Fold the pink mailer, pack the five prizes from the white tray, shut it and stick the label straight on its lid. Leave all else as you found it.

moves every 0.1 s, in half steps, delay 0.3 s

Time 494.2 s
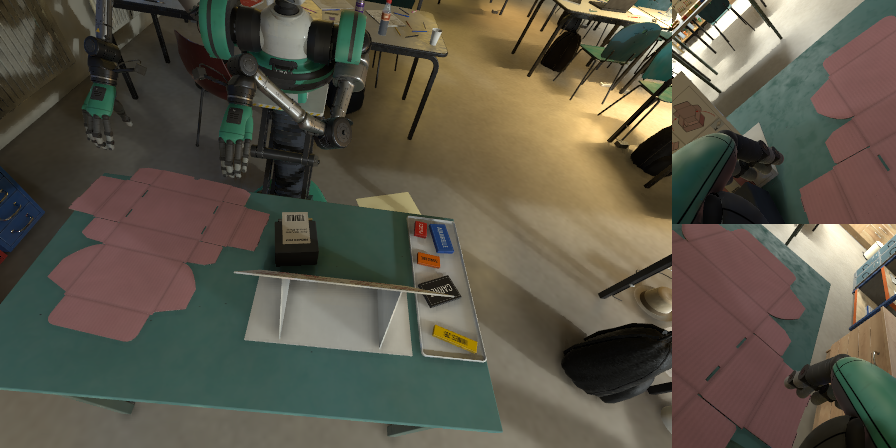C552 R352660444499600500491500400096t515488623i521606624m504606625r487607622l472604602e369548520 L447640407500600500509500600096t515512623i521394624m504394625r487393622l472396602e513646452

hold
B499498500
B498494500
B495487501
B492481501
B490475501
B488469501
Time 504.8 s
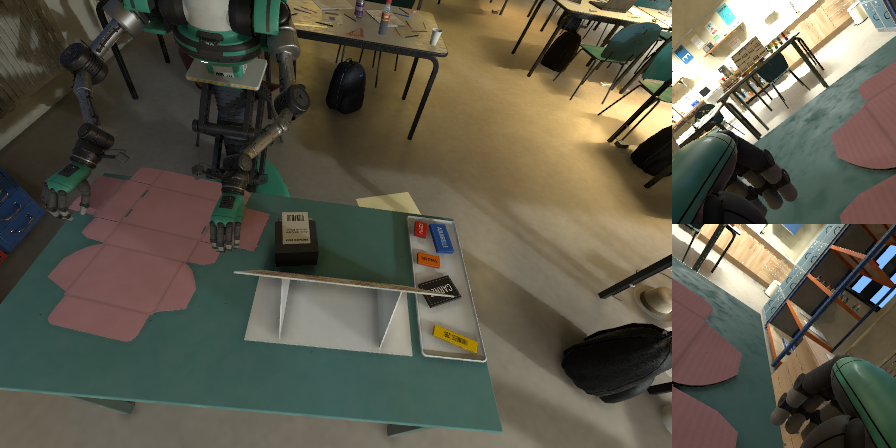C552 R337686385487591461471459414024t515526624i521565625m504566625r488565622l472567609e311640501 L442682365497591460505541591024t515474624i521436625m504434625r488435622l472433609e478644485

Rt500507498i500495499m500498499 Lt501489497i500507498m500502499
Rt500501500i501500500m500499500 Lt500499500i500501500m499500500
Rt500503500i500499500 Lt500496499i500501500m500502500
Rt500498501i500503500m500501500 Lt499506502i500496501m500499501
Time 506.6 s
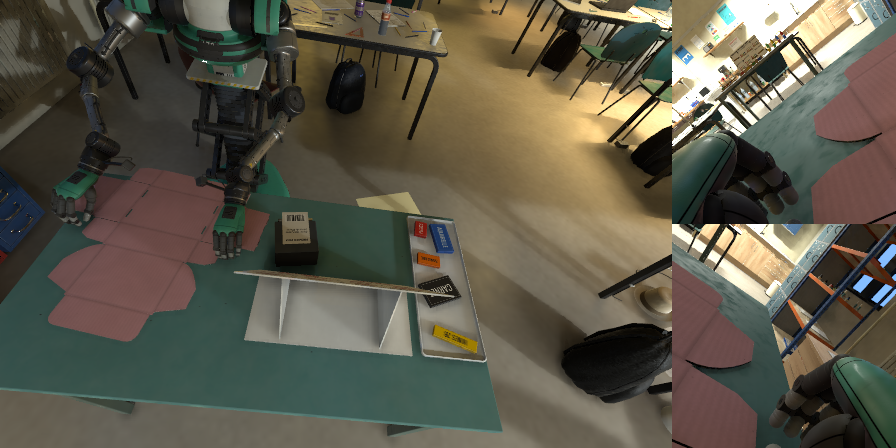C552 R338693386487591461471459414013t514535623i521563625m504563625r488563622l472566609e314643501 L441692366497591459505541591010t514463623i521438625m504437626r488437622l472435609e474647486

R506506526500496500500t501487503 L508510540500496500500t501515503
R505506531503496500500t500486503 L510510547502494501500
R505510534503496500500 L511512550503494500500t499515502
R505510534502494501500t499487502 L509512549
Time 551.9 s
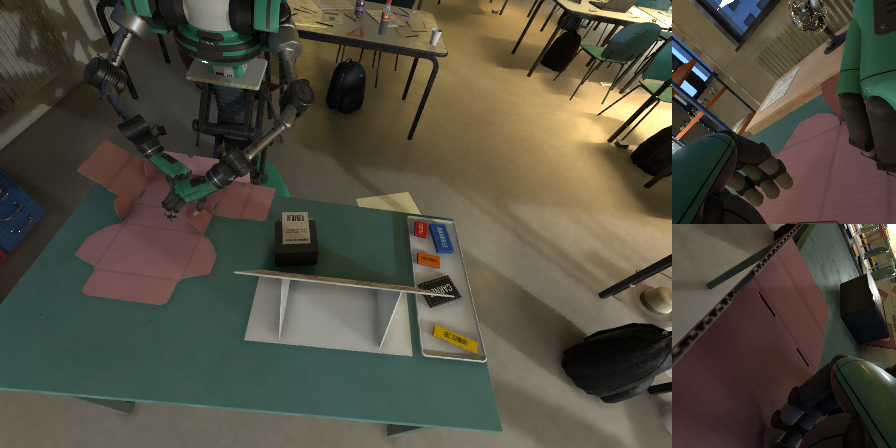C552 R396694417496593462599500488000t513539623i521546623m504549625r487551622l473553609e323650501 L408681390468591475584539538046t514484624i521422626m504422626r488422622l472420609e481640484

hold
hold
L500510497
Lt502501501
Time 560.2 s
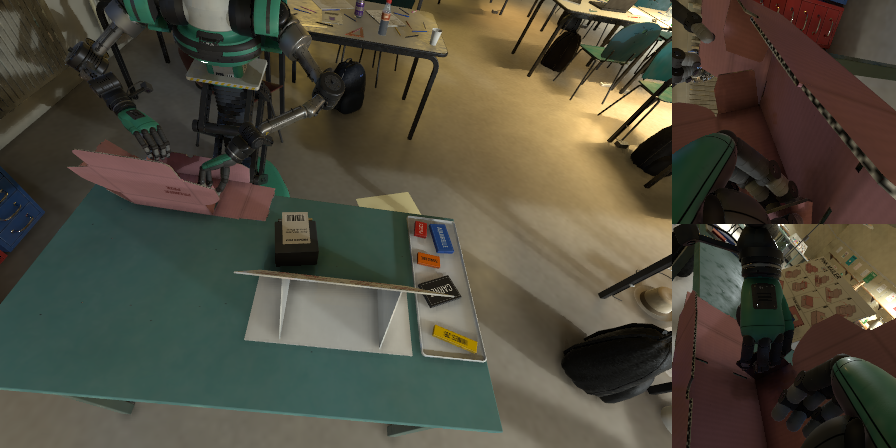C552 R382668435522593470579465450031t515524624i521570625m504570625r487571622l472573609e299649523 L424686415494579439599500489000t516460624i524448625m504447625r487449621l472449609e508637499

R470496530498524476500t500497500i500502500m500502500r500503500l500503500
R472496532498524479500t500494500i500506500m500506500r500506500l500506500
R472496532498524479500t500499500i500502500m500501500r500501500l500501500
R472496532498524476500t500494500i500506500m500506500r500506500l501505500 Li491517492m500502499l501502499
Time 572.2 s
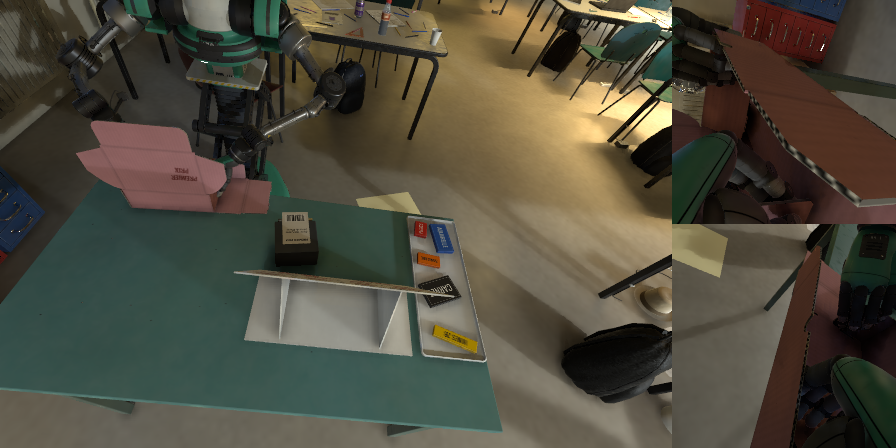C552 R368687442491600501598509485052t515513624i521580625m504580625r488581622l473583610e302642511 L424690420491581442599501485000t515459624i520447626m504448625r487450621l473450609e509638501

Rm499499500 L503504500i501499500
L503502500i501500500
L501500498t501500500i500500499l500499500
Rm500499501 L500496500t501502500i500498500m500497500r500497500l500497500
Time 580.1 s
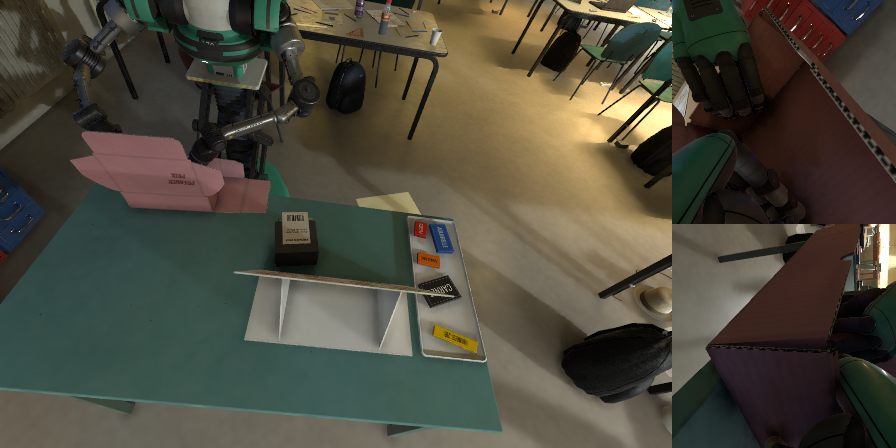C552 R361691419499577436600505504007t516540622i522563625m504563625r487564621l473566610e299646519 L401692420500597474600501506000t512459623i522452625m504450625r487449621l472447609e487639486

Rt502523491i500488496m500495497
Rt503528487i499485495m501493497r501495498
Rt503523489i499486495m500493497r501494498
Rm500493497l500499500
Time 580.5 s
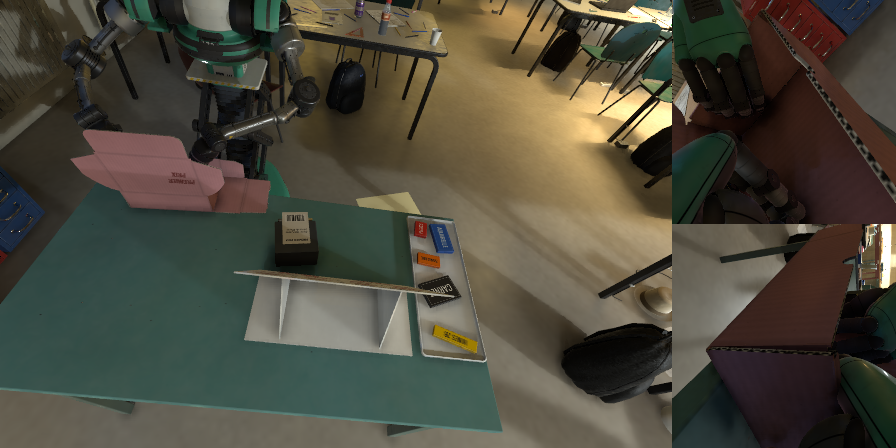C552 R362691419499577436600505504014t515533624i521562625m504561626r487560622l472560610e299647519 L401692420500597474600502506000t512459623i522452625m504450625r487449621l472447609e488640486

R498512499498500499500i500485494
R496506499500500490500t503523489m501492497l500498500
R490500500503500480500
R486494499503500472500l501497499
R482490497504500471500
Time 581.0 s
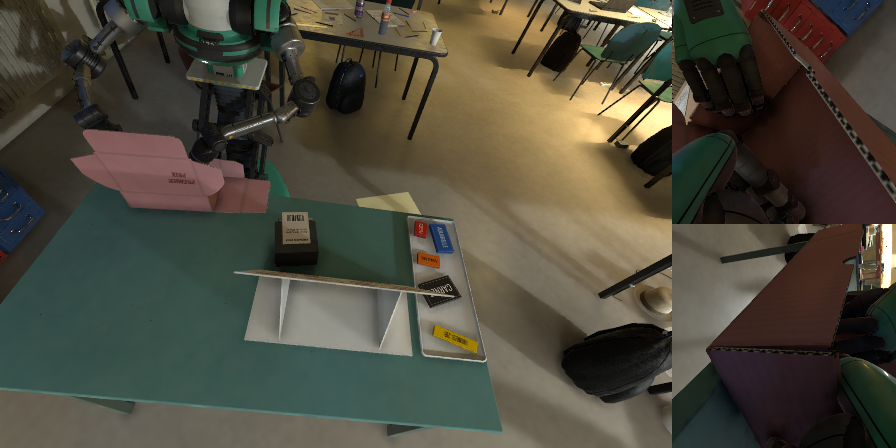C552 R362691419499577437600505504004t516541622i521560625m504560624r488559622l472559610e299647519 L401692420500597474600502506000t512459623i522452625m504450625r487449621l472447609e488640486

R485488497501500478500
R490490497t503525488i499489496m500494497r500493497
hold
hold
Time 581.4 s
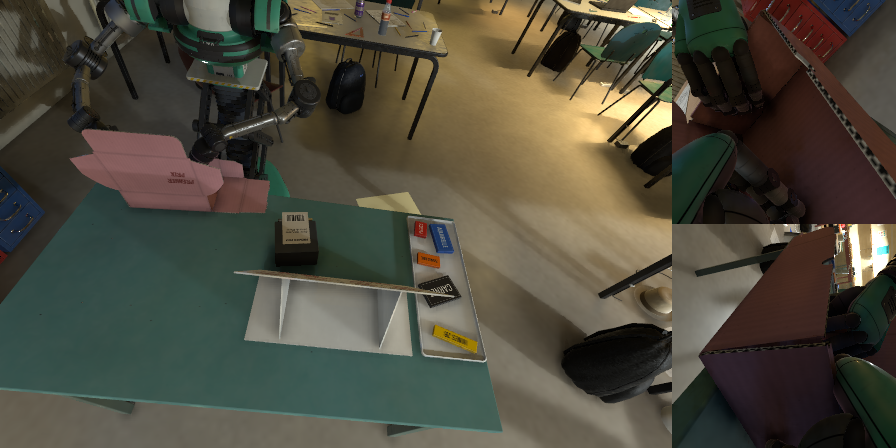C552 R361691420511579439599490504004t516539623i521558624m505559625r488560623l473561610e299648521 L401692420500597474600502506000t513459623i522449626m504450625r487449621l472447609e488640486

Li500502499
Rl499494498
Li499503499
hold
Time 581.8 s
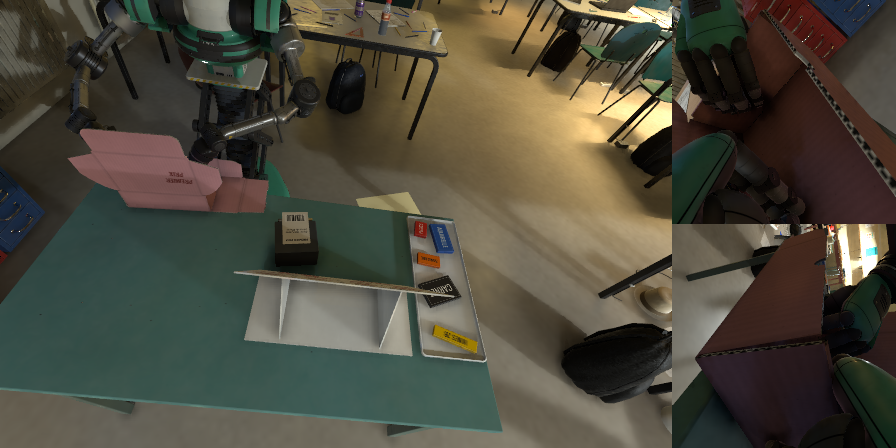C552 R361691420512579440599487504004t516539623i521557624m505559625r487560623l473561610e299648522 L401692420499597474600502506000t513458623i522449626m504450625r487449621l472447609e488640486

R495492496498500496500t503523490i499491497m500495498r501493497l499495499 Lt500497500
R498500496496500505500t502518493i499494498m499496499
R502510497494500515500t502515494i499495498m499497499r501494498 L510520500
R507520498492500521500t502513496i500496499m500498499r501495498
R508528499492500524500t501510497i500496499 Li500503499
R507528498495500516500t501509497i500497499m500499499 Lt500497499
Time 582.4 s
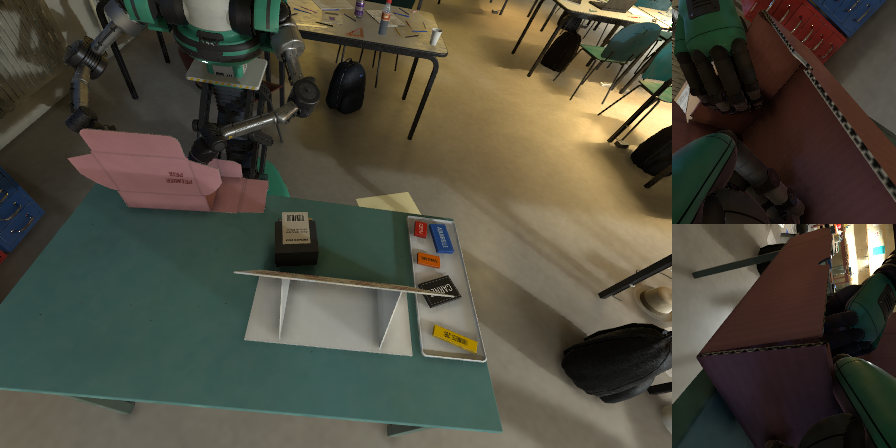C552 R360691420509579439600492504005t516539623i521558625m504559625r487559622l472561610e299648521 L401692420500597474600502506000t513458624i522449626m504450625r487449621l472447609e488640486

Ri500496498m500498499r500498499l501499500
R504528498t501508497
R504530498i500497499m500499500r500499500
R503534500
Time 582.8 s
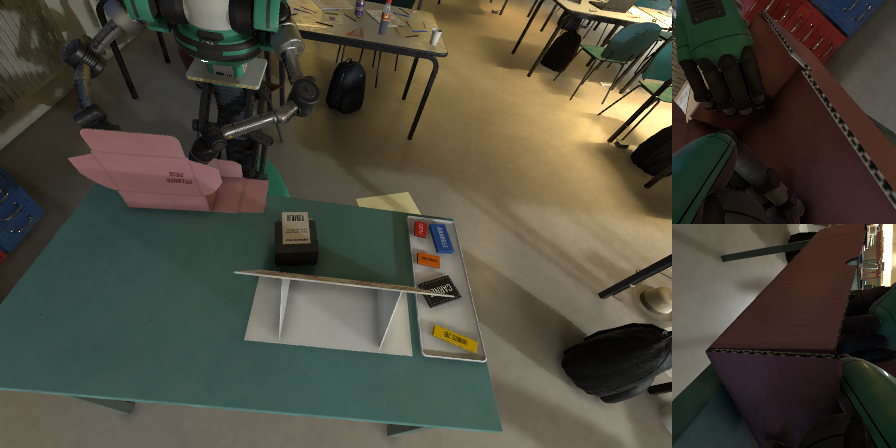C552 R361692420498577436600506504005t515538623i521558625m504559624r488557621l472557609e299646520 L401692420500597474600502506000t513458624i522449626m504450625r487449621l472447609e487640486

R503536500t501506498i500498500
R503538500t501502500i500499500r500500499
R504540498t501501500i500500499
Ri500500499
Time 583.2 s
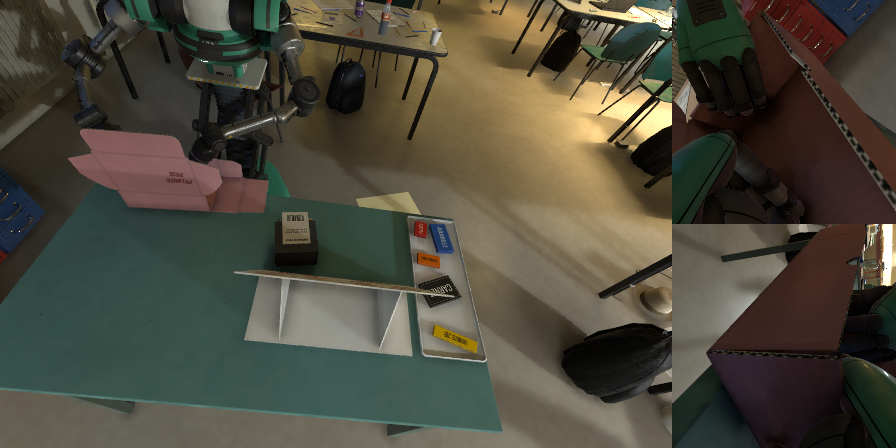C552 R361692420498577436600505504006t515537623i521558624m504558624r488557622l473557609e299647519 L401692420500596474600502506000t513458624i522450626m504450625r487449621l472447609e487640486

Rr500500501
R498536499i500499501
Li499503499
Rt501505499
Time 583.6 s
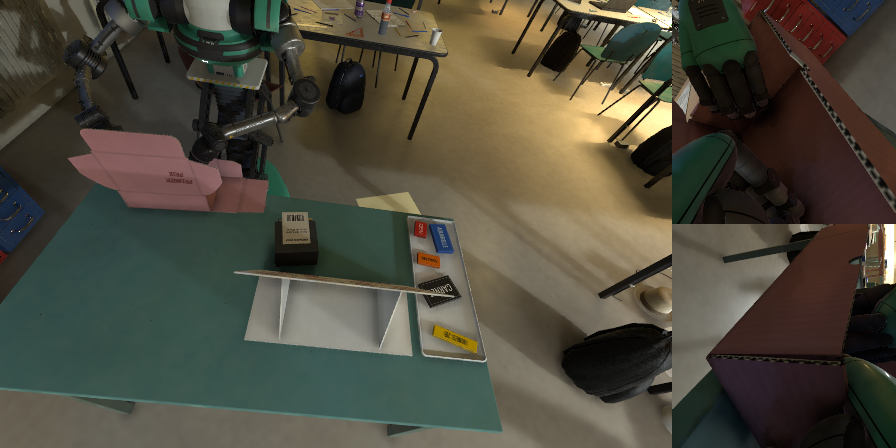C552 R362693420498578438600506503009t514534624i521557624m504558624r488557621l473557609e300647519 L401692420500597474600502506000t513458624i522450626m504450625r487449621l472447609e488640486

Rt501506498
Rt502507498
hold
Rt502506498i500502500m500503500r500502500l500502500e497504508
R498530499i500503500r500503500l500503500
R500524497m500502500l500502500
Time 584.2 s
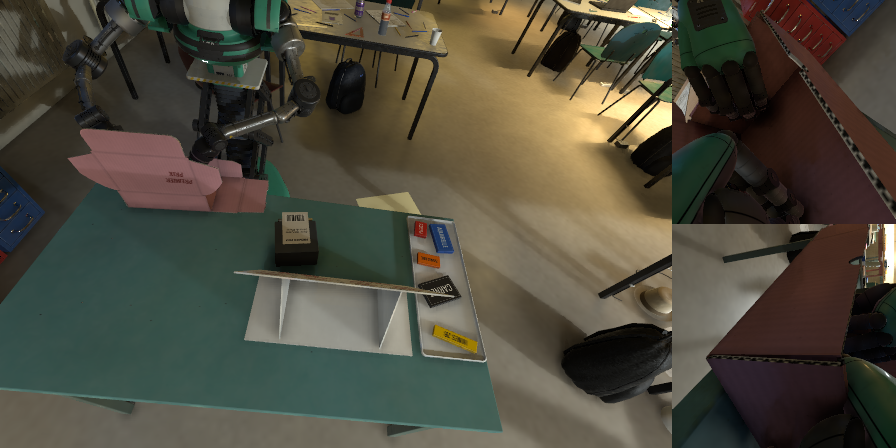C552 R362693420498578438600505503008t514534624i521556624m504558624r488557622l473557609e300647519 L401692421500597474600502506000t513458624i521450626m504450625r487449621l472447609e488640486

R501518498494498498500t502503498i501506500m500503500r500504500l500504500 Li500502499
R503512500t502504498i501505500m500502500r500502500l500501500
R503508500t502498499i500507501m500506501r500507500l500508500
R503504500496500499500t501496500m500505501r500507500l500508500
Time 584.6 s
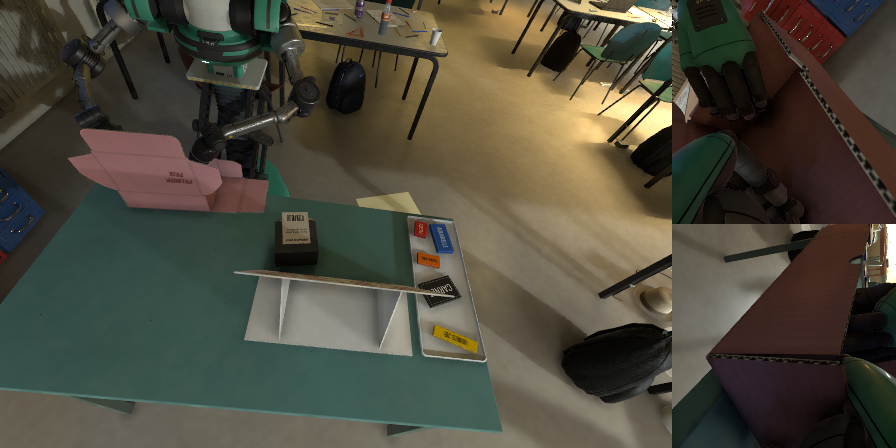C552 R361693420497578438600506503010t515534624i521558624m504560624r488560622l473560609e299646518 L401692421500597474600502506000t513458624i521450625m504450625r487449621l472447609e488640486

R503504500t501494500i499504501m500504501l500508500
R503498500498500499500t499494501m500503500
R503464500508498496500t499495501i500502500r500502500l499503500
R502424497518500493500t499496501i500502500m500502500 Lt500497499i501500500
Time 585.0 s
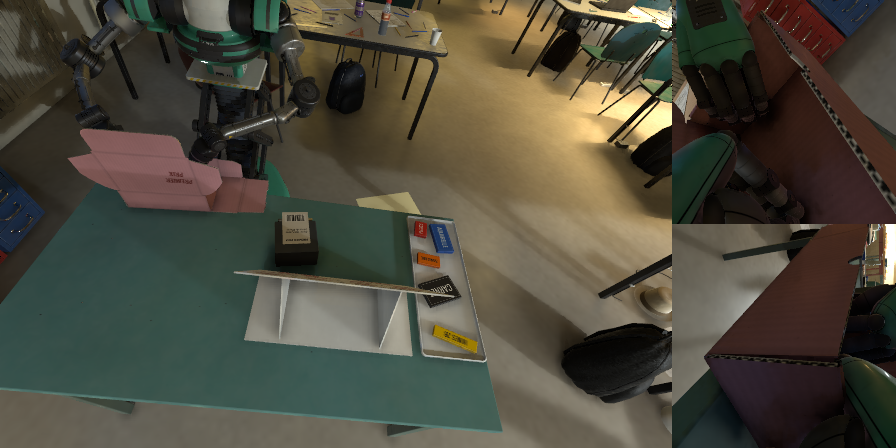C552 R362692420497577437600506502020t516531623i521566625m504566625r488567622l473568609e299646519 L401692421500597474600502506000t513459624i521451625m504450625r487449621l472447609e488640486

R504404495525500493500
R508414499526500494500t499500500r500498500l500498500
R516440502522502496500t500505500i500498500m500499500
R525466506521504498500t500502500m500498500
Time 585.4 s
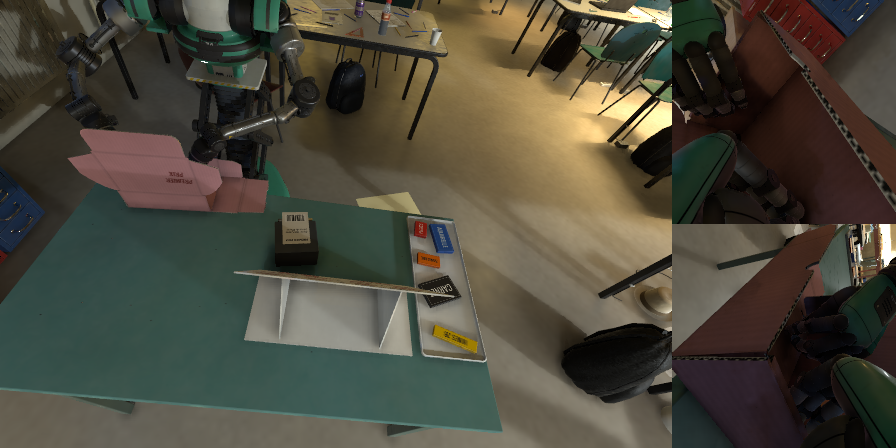C552 R362682420499582443600503503029t516525624i521568625m504569625r488570622l472572609e298643517 L401692420500597474600502506000t512459624i521451625m504450625r487449621l472447609e488640486

R530480510520504500500t500504500m500499500r500497500l500497500
R530484510517504500500t501513497i500493499m500496499
R519490504510504500500t500501500i500499500m500499500
R507498500504502501500t500507498i500495499m500497499
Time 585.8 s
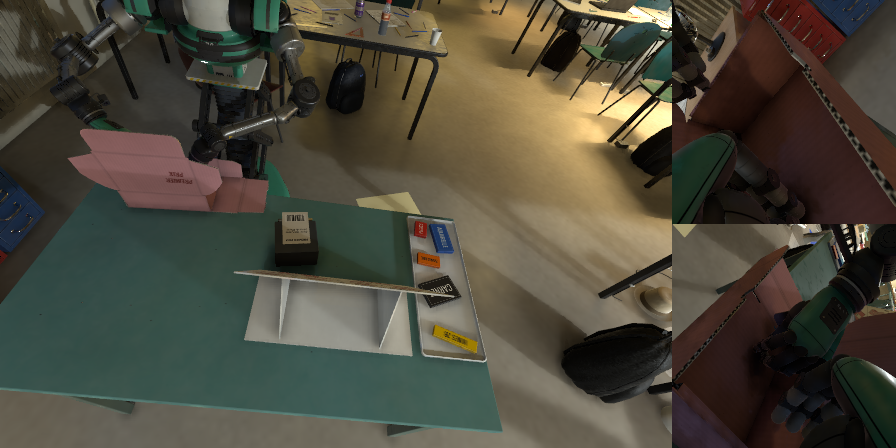C552 R366671421501590457600500501025t515528624i521567625m504568625r488568622l473570609e300639510 L401692420500597474600502506000t513459624i522451625m504450625r487449621l472447609e488640486

R501502498t499494502i500502501m500499501
hold
hold
Rt500498500
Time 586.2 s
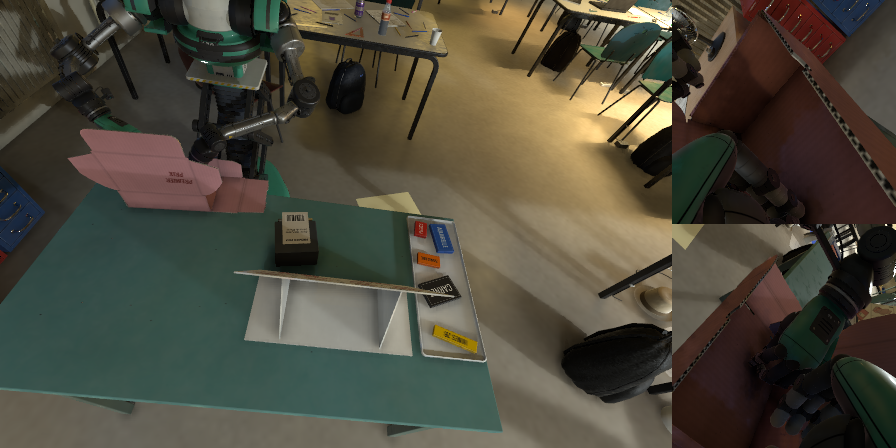C552 R369669423499593462600500499014t516534623i521563625m504565625r488565622l472567609e302638507 L401692420500597474600502506000t513459624i522451625m504450625r487449621l472447609e488640486

hold
R501502496
hold
R502502497
hold
R501502498 Li499501499
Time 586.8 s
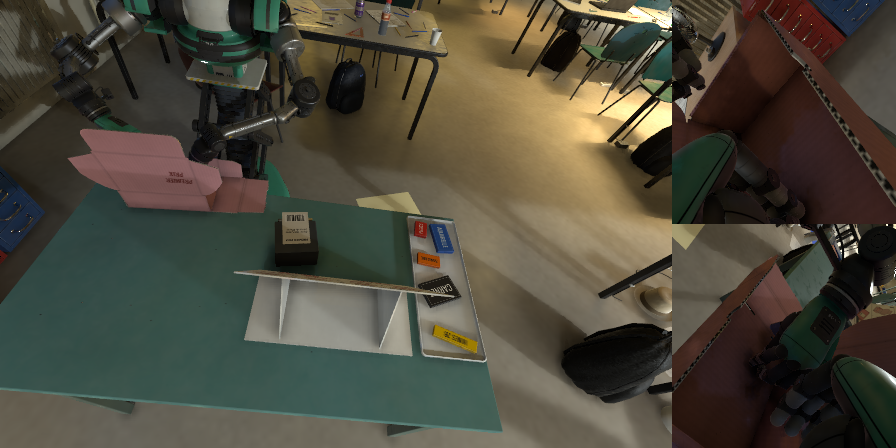C552 R369669423499593462600500499021t515529624i521565626m504565626r488565622l472567609e302638507 L401692420500597474600502506000t513459624i522451625m504450625r487449621l472447609e488640486

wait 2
Lt500496499
L507512498
L500494497
L494472501500498497500t500497499i501497501
L494454505499496502500t500499499m500499500r500498500l500499500
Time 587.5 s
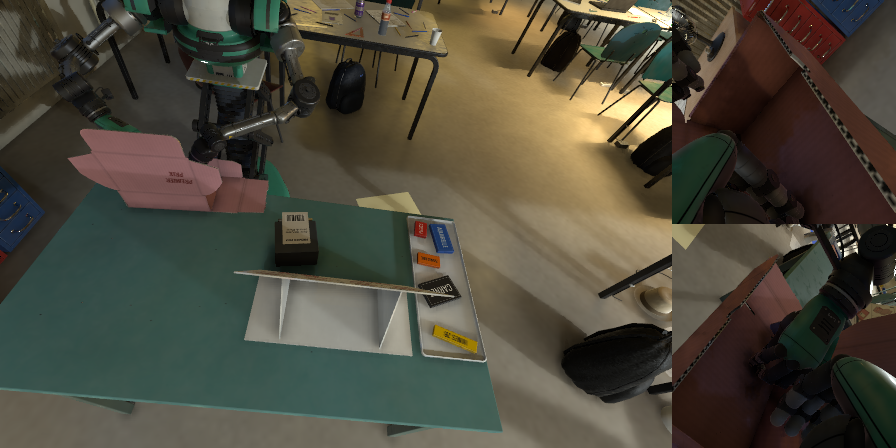C552 R369669423499593462600500499021t515529624i521565626m504565626r488565622l472567609e302638507 L401692421500597475600502506000t512459624i521451625m504450625r487449621l472447609e488640486

L500450510500494503500t500503500i501495501m500497500r500496500l500497500
L511454513504492505500t500508500i501491500m500493500r500492500l500493500
L517456515502490507500t500505501i500494501m500496500r500496500l500496500
L518458513502490507500t501508500i500490499m500492500r500493500l500494500
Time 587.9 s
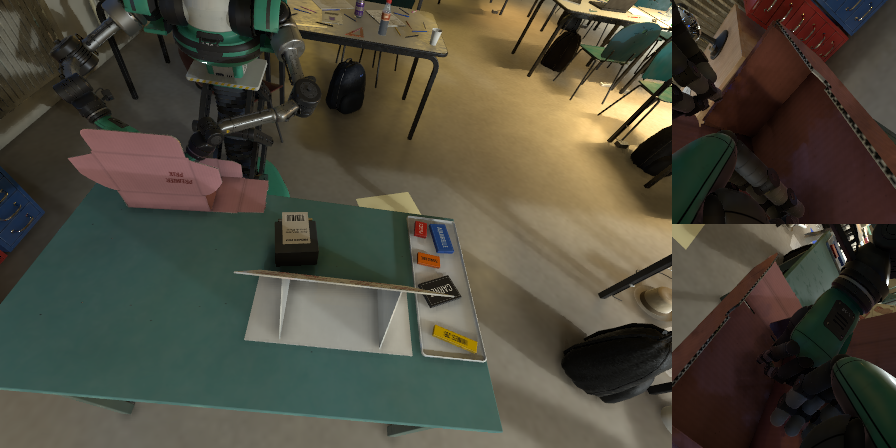C552 R369669422499593463600500499021t515529624i521565626m504565626r488565622l472567609e302638507 L400686421501597475600501508000t512459623i521450626m504449626r487448621l472446609e488638486

R504502501i500498500m500499500r500497500l500497500 L518458513502490507500t501503500i499496499m500497500r500497500l500497500
R512504501506500499500t501505499i500496499m500498499 L518456513504490508500t501506500i500493499m500493500r500493500l500493500
R520508500508500499500t500503500i500496500m500496500r500497500l500497500 L520460517504488508500t501502500i500497500m500497500r500497500l500496500
R526508499508500499500t500504500i500496500m500496500r500497500l500497500 L526470519506484512500t501506500i500493500m500493500r500494500l500493500
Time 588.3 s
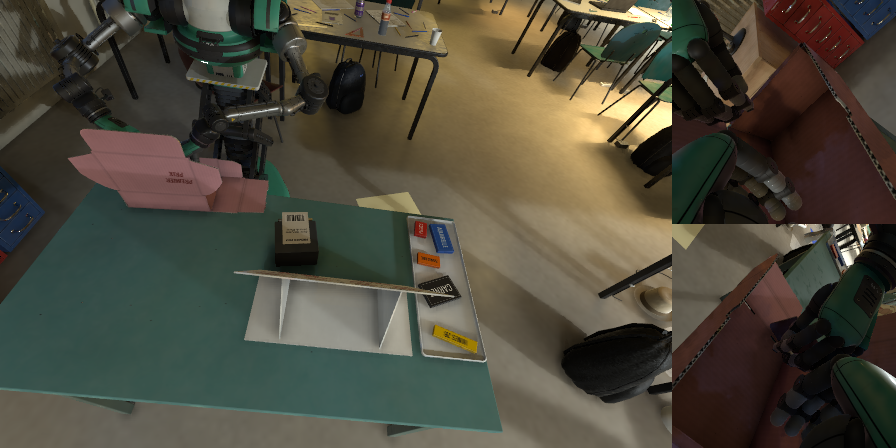C552 R369669422499593462600500499021t515529624i521565626m504565626r488565622l472567609e302638507 L403677424498597476599505515010t513467624i522442626m504441625r487441621l472439609e494636487

R526508499507500500500i500495500m500495500r500495500l500495500 L529480521509478514500t501503500i500496500m500496500r500497500l500496500
R524508500509500501500t500503501m500496500 L532486524511474518500t501506500i500494500m500494500r500494500l500494500
R524510500509500501500t500504500i500494500m500495500r500495500l500495500 L534486525511472518500t501503500i500497500m500497500r500497500l500497500
R526518499507500500500t500505500i500495500m500495500r500495500l500495500 L536488526511472518500t501506500i500494500m500494500r500494500l500494500e547490541
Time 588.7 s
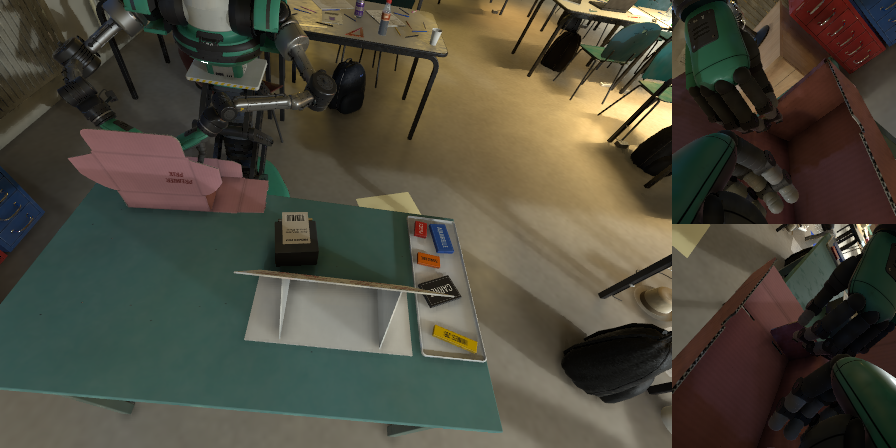C552 R373671423500595467600500499012t515533624i521560626m504560625r488561622l473563609e305639505 L408669427493598479596512525022t514472624i521435625m504435625r487435621l472432609e500634491

R525532496506500499500t500506500i500494500m500494500r500495500l500495500 L533488526511472518500t501504501i500496500m500496500l500496500e547484541
R523564489m500495500r500496500l500496500 L533488526511472518500t500506501i500494500m500494500r500494500l500494500e543488543
R521588485t500505500r500497500 L534490525511472518500t500503500i500497500m500497500l500497500
R514586488t500508497i500495498m500497499 L534490525510472520500t500505500i500495500m500495500r501495500l500495500
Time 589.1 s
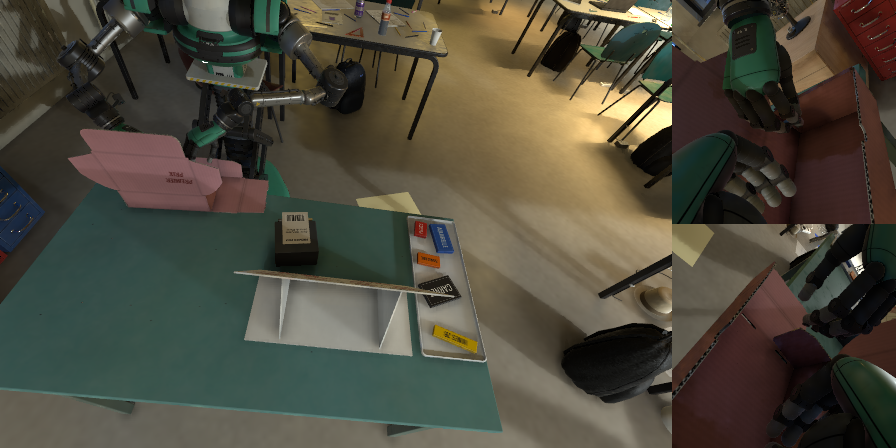C552 R378674422499596473600500499001t515537624i521553626m504554626r488554622l472556609e309639502 L415666433484598485587521545033t515477624i521429625m504429625r487429621l472426609e510633499

R508568493500500500500t501514495i499492497m500496498 L534488525510472520500t500503500i500498500m500498500r501498500l500498500
R504548498t501512495m500497498 L534488528511472518500t500506500i500495500m500495500r500495500l500495500
R502532501t501505498i500496498m500499499 L534490528511472518500t500503500i500497500m500497500r500497500l500497500
R497524500t501503499i500498499m501500500 L534494532513472517500t500505500i500495500m500495500r500495500l500495500
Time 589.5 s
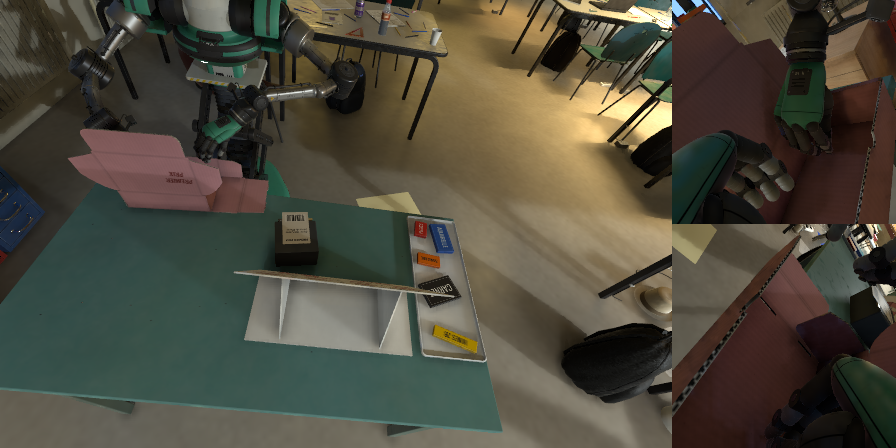C552 R382689420500597474600500499000t515541625i521551626m504550625r488551622l472553609e315644501 L420664437474596487574528561042t515482624i521424625m504424625r487424621l472422610e518631508

Ri501499500 L535504538517472515500t500502500i500498500m500498500r500498500l500498500
L535520550520470510500t500503500i500497500m500497500r500497500l501497500
Ri501501500 L534532562522468506500t500503500i500497500m500497500r500497500
Rt501505498m499500500 L534536569524468505500m500498500
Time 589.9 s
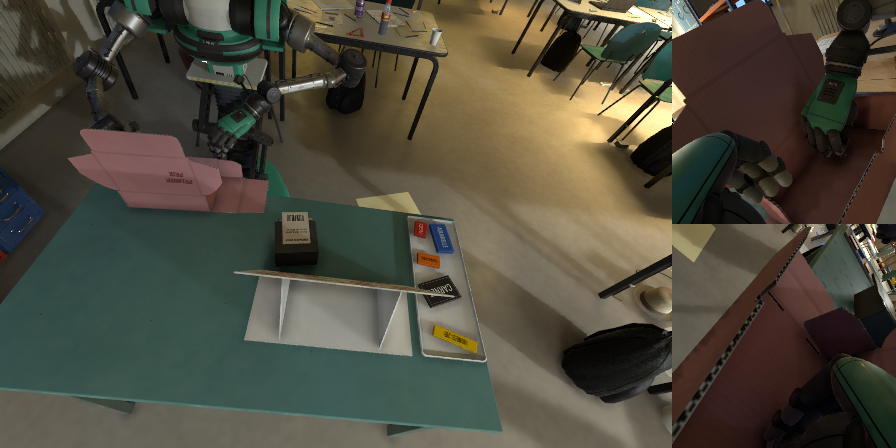C552 R383693420501596473600499500000t514540624i521548625m504549625r488551622l472553609e317646501 L428662445463592489553531579053t515487625i521419625m504419625r488418621l472416610e526625519

L532538568521470505500m500499500l500499500
L527546552519476504500
Ri500501501 L518558533515482503500
Rt501504499 L510570510
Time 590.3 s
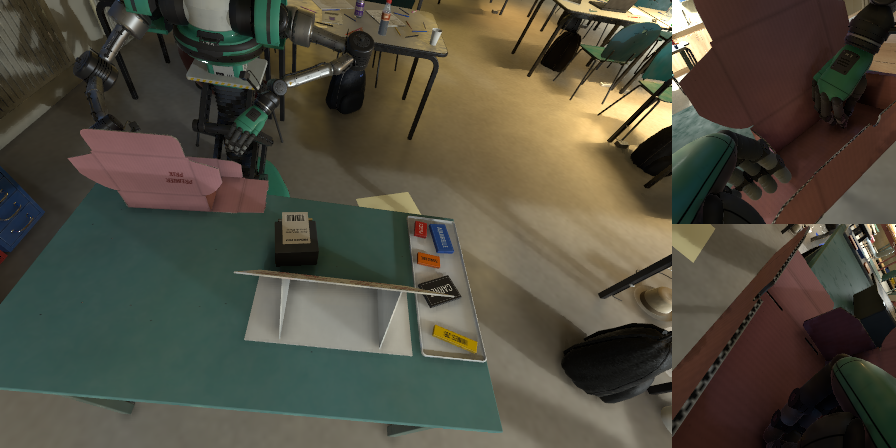C552 R383693419501596473600499499000t514540624i521548624m504550625r488551622l472553609e317646501 L436668459460592494532520593059t515490625i522416625m504416625r488415621l473414610e531614530

L504570495
Ri501502500 L499544492501500498500
Rt501504498
L500500497
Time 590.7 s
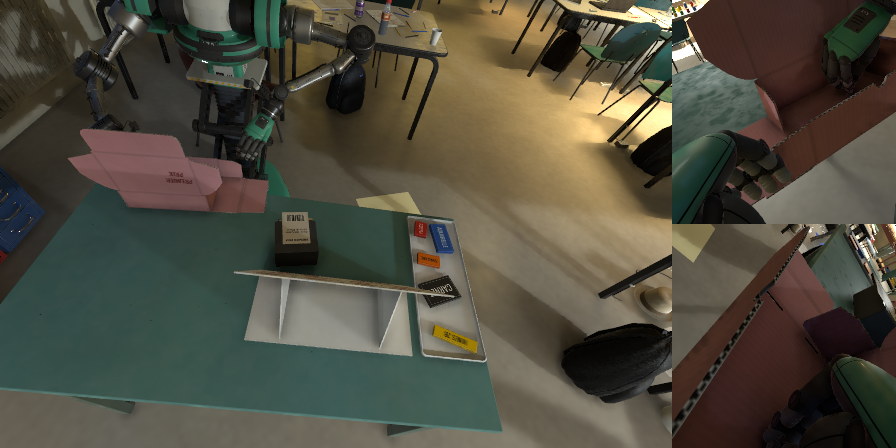C552 R383693420501596473600499499000t514540624i521548625m504549625r488551622l472553609e317646501 L439681465459591497522513597060t515491625i522416625m504416625r488415621l473413610e532611533

hold
hold
Rt500503499
hold
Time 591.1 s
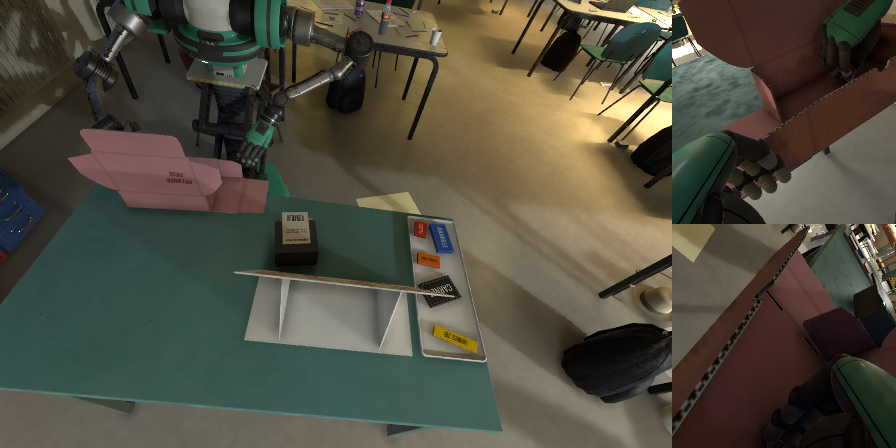C552 R383693419501596473600499499000t514540623i522549624m504550625r488551622l472553609e317646501 L439684464459591497522513597060t515491625i522416625m504416625r488415621l473413610e532615532

L498498496
Ri501502501
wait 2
R499524504 L498500472
R504526505 L498500444t500501500i499499500m500499500r500499500l500499500
L496500430499496502500
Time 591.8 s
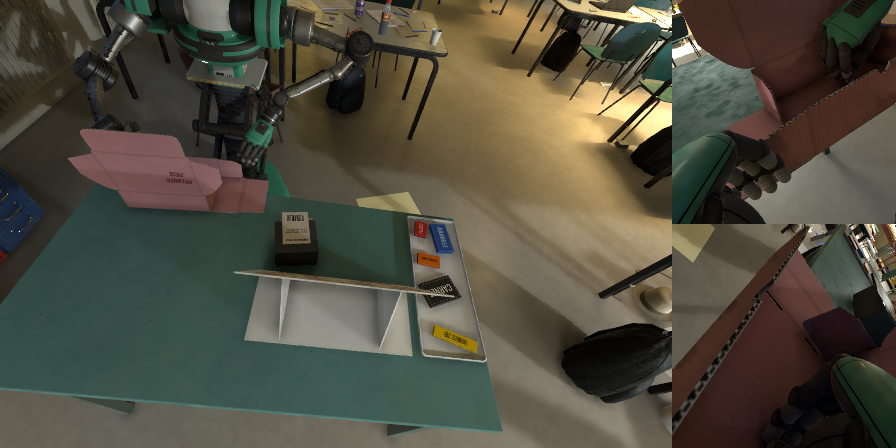C552 R383693419501596473600499499000t513540623i522548624m504550625r488551622l472553609e317646501 L439684464459591497522513597060t515491625i522416625m504416625r488415621l473413610e532615532

R498524503i501505502 L495502432496492502500t500502500i500498500m500498500r500498500l500499500
L482502440492484501500m500497500r500499500
L469504448488478499500m500496500r500499500e471564472
L455506457487472501500m500498500e460576471
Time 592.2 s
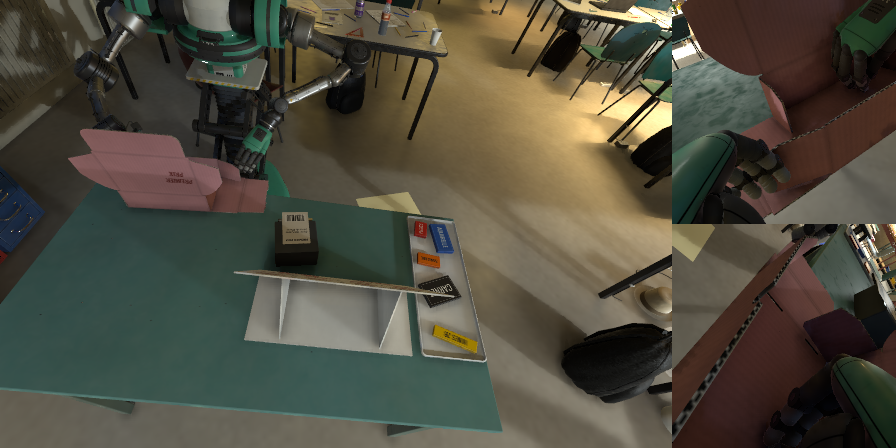C552 R384694419501596473600499499000t513539624i521545623m504549625r488551622l472553609e318646501 L438684455459591497521513597060t515491625i521415625m504416625r488414621l472412609e530621529

Rt501504499 L445506463486470499500i500498500
Ri501506503 L440506474486472499500m500501500
Ri501507503 L439506482486476499500t500498500i500500501m500503500r500502500l500501500
L447504491490488500500t501496500i500503500m500501500l500502500
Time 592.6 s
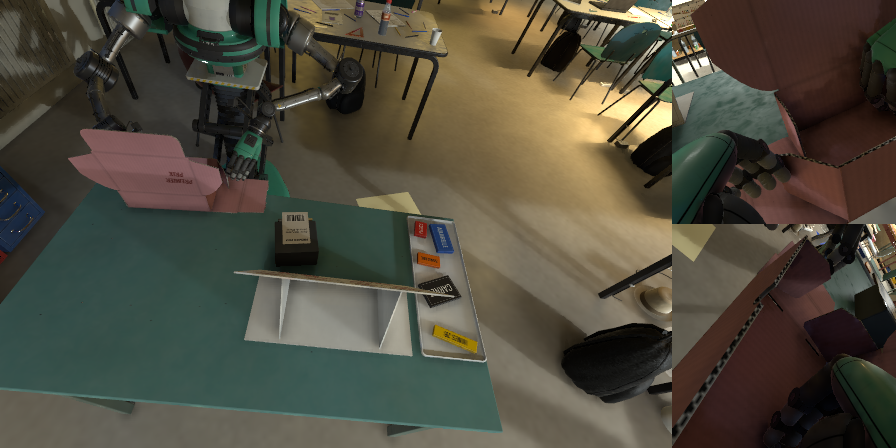C552 R384694419500596473600499499000t512538624i521545623m504550625r488551622l472553609e318646501 L432684443460590482504521598064t515493625i521415625m504413625r488413621l472411609e524634523

Rt501504498i502507502 L460502498496500499500t501490500i500506500m500502500r500504500l500504500
L472500502498510499500t501481498i500511499m500504499
L479500502500514500500t501479497i500513499m500507499r500505500l500504500
Rt501503499i502507503 L484500501500514500500t501483497i500512499m500507499r500507500l500506500
